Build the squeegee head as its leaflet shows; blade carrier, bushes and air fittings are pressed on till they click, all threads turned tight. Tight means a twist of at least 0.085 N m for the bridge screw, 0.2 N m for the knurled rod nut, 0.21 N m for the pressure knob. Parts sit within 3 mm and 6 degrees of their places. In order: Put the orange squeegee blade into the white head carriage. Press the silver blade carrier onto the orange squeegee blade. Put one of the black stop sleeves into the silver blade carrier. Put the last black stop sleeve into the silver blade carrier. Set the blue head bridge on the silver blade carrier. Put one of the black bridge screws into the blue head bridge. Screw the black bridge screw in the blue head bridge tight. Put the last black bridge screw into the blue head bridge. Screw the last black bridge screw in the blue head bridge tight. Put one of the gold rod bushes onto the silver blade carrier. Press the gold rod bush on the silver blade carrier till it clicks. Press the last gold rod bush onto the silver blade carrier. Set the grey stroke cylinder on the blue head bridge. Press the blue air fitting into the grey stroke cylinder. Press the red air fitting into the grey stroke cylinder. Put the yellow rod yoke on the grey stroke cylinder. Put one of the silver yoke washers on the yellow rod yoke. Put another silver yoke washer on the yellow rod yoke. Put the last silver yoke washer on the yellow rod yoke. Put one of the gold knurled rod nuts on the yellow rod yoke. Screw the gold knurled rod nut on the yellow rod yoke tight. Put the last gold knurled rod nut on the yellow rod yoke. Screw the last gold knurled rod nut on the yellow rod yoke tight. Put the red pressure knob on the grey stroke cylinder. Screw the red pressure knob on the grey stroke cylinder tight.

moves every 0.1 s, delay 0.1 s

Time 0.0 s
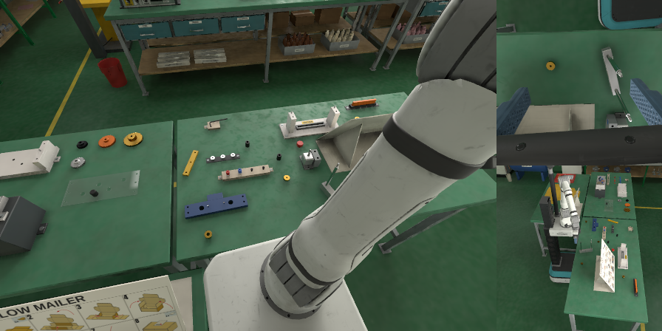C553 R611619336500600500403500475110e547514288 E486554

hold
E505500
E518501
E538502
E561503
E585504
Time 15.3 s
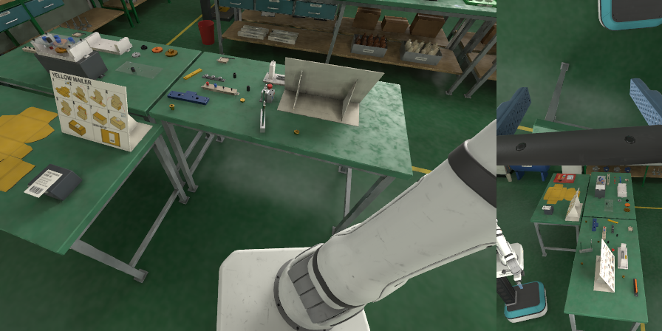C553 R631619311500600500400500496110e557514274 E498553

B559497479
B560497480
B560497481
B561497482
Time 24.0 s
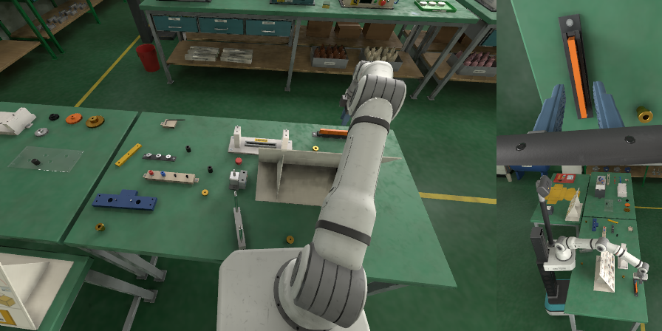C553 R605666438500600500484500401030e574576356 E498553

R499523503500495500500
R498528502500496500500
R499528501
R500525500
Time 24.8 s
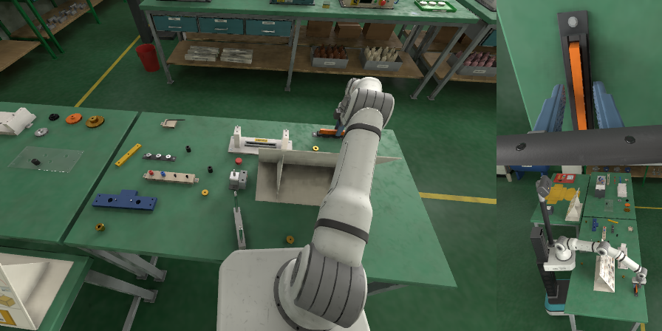C553 R604683439500600500489500401030e575587359 E498553

R500500500
hold
hold
R500500500500500500470
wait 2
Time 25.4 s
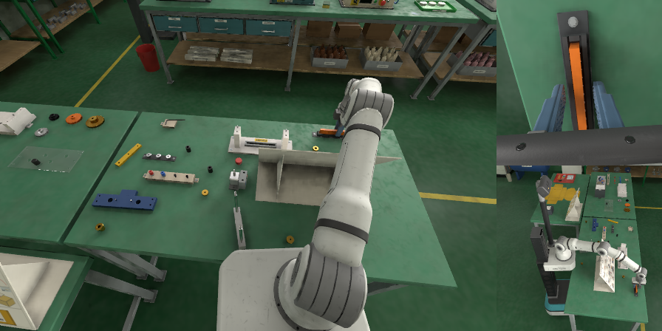C553 R604684439500600500489500401030e575588359 E498553

hold
hold
hold
hold
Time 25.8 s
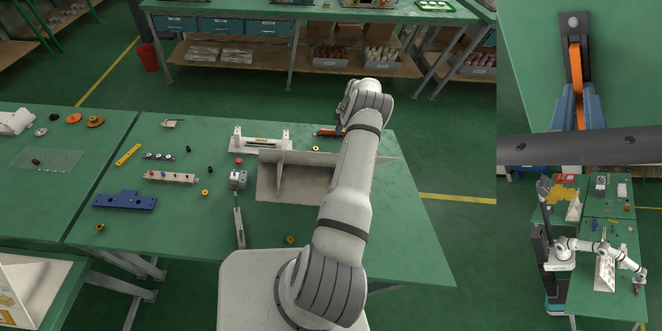C553 R604684439500600500489500401008e575588359 E498553

hold
R500499499
R500498499
R500494500
R500489500
R499483500
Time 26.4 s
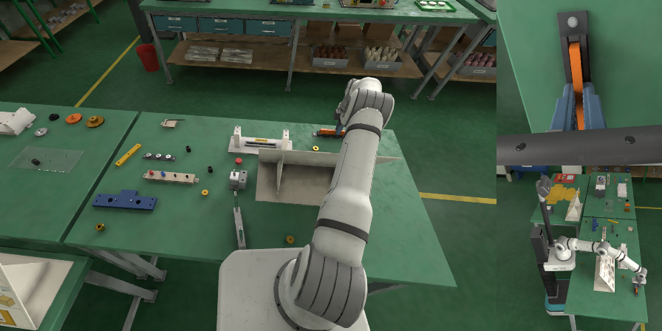C553 R604683439500600500489500401008e575587359 E498553

R498478499
R492473498
R482470496
R469469494
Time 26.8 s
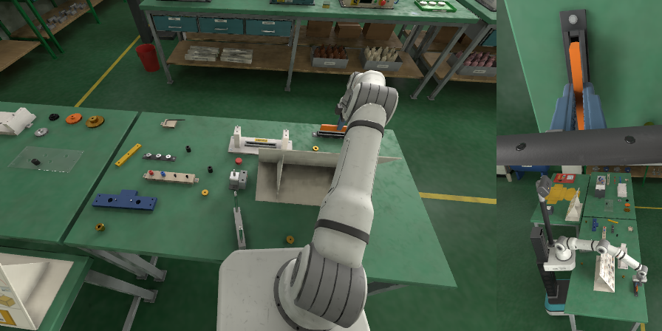C553 R603675438500600500489500401008e573581357 E498553

R458470492
R451470490
R446470489
R445470488
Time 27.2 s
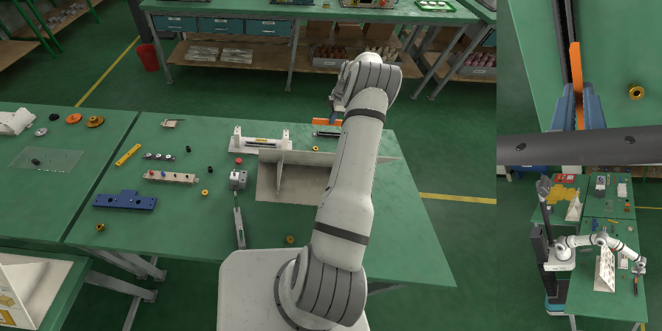C553 R588663435500600500489500401008e565566354 E498553

R445471488
R445472489
R444473489
R443477488
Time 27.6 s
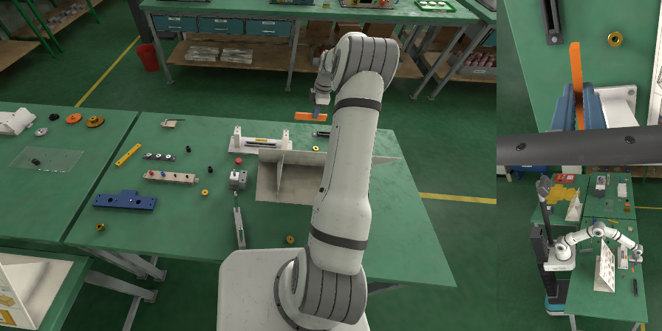C553 R566652430500600500489500401008e553552348 E498553

R442483488
R441490488
R440495488
R442501488500499500500
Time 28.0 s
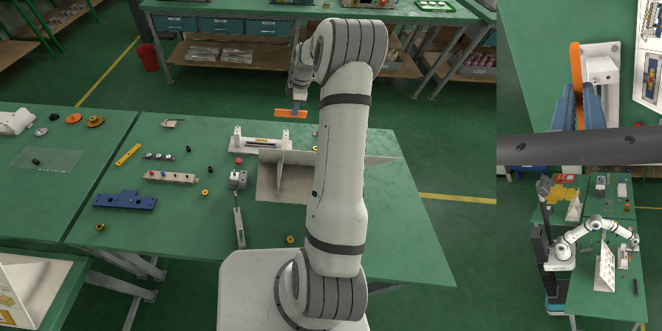C553 R543644425500600500489500401008e541544342 E498553

R447507489
R457517491
R470528494
R483537497
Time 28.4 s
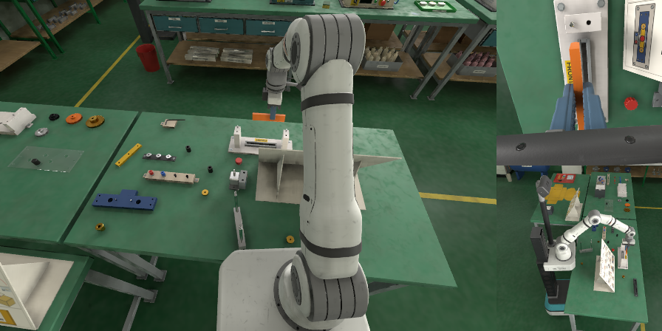C553 R522647421501600500490500401008e531542340 E498553

R493540499
R498536499
R500527499
R500517500
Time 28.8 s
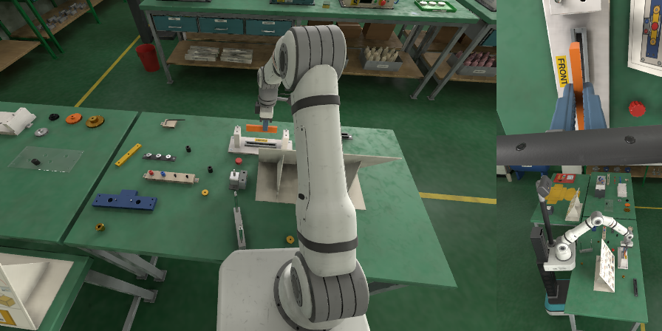C553 R517662420500600500490500401008e528548345 E498553

R500509500
hold
hold
hold
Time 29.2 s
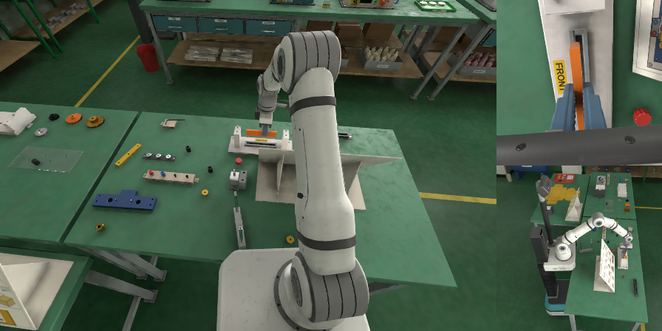C553 R517667420500600500490500401008e528551347 E498553

hold
R500503500
R500506499
R500513499
R500519498500501501500
